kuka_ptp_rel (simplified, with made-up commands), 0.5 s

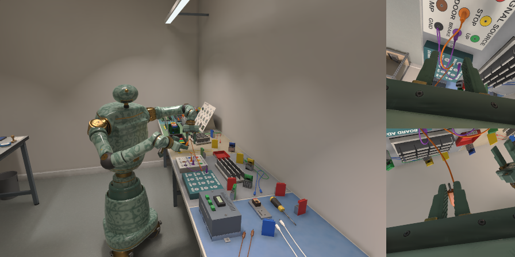R joints 75 28 -44 83 118 -74 -8, 626 -43 249, 23 88 -42, -94 31 14, 11. L joints 107 57 -89 114 117 -80 38, 517 189 185, 25 -37 -89, 68 73 -11, 40. Torso joints 254. Base. Camera 1341 -1075 730, -52 81 -28, 84 54 -1

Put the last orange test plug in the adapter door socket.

R: PTP_REL {A1 -0.13, A2 -9.64, A3 -2.67, A4 -7.63, A5 -7.19, A6 4.75, A7 -2.98}
R: GRIP(0.0)
L: PTP_REL {A1 7.97, A2 -22.26, A3 -2.81, A4 -28.35, A5 20.14, A6 -7.66, A7 18.94}
